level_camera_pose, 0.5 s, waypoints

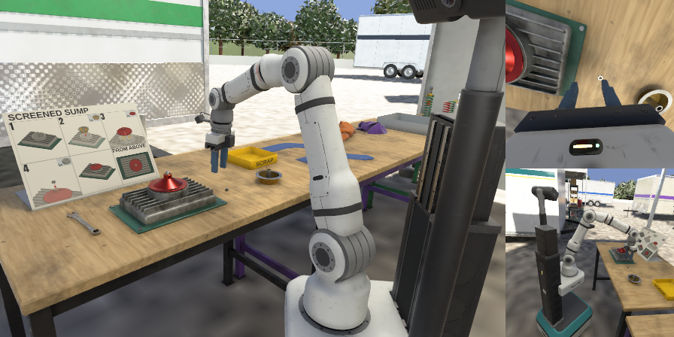R -101 367 1092, -6 100 4, 43 -1 90, 44. Base. Camera 461, 1 32 95, 100 -3 0
R475592523494600504543499590044 B500500500

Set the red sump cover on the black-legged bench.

R450578501478596515553499584044
